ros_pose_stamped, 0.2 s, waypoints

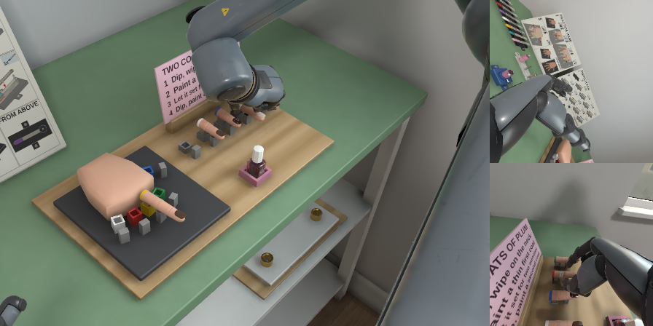R 493 -460 73, 38 -27 -88, -52 -85 4, 13, tips 17 26 124, 25 67 125, 6 44 75, -13 40 67. L 441 168 267, 48 -86 15, -86 -43 28, 96, tips 17 13 122, 29 -106 123, 6 -107 125, -18 -107 121. Base. Camera 133 280 702, 31 -65 -69, -87 -49 8
right_pose: {position: {x: 0.4933, y: -0.4600, z: 0.0727}, orientation: {x: 0.935, y: -0.259, z: 0.226, w: 0.084}}
right_gripper: {position: 0.0130}
right_thumb: {thumb_x: 0.0170, thumb_y: 0.0259, thumb_z: 0.1238}
right_index: {index_x: 0.0253, index_y: 0.0668, index_z: 0.1249}
right_middle: {middle_x: 0.0056, middle_y: 0.0439, middle_z: 0.0745}
right_ring: {ring_x: -0.0131, ring_y: 0.0404, ring_z: 0.0666}
left_pose: {position: {x: 0.4414, y: 0.1682, z: 0.2667}, orientation: {x: 0.605, y: -0.248, z: 0.592, w: 0.472}}
left_gripper: {position: 0.0960}
left_thumb: {thumb_x: 0.0168, thumb_y: 0.0126, thumb_z: 0.1220}
left_index: {index_x: 0.0291, index_y: -0.1060, index_z: 0.1235}
left_middle: {middle_x: 0.0056, middle_y: -0.1069, middle_z: 0.1246}
left_ring: {ring_x: -0.0180, ring_y: -0.1070, ring_z: 0.1210}
base: {forward: 0.0000, left: 0.0000, turn_left: 0.000}

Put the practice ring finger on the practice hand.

right_pose: {position: {x: 0.4945, y: -0.4631, z: 0.0711}, orientation: {x: 0.935, y: -0.259, z: 0.226, w: 0.084}}
right_gripper: {position: 0.0132}
right_thumb: {thumb_x: 0.0168, thumb_y: 0.0250, thumb_z: 0.1238}
right_index: {index_x: 0.0249, index_y: 0.0670, index_z: 0.1248}
right_middle: {middle_x: 0.0056, middle_y: 0.0435, middle_z: 0.0740}
right_ring: {ring_x: -0.0131, ring_y: 0.0404, ring_z: 0.0667}
left_pose: {position: {x: 0.4413, y: 0.1681, z: 0.2668}, orientation: {x: 0.605, y: -0.248, z: 0.592, w: 0.472}}
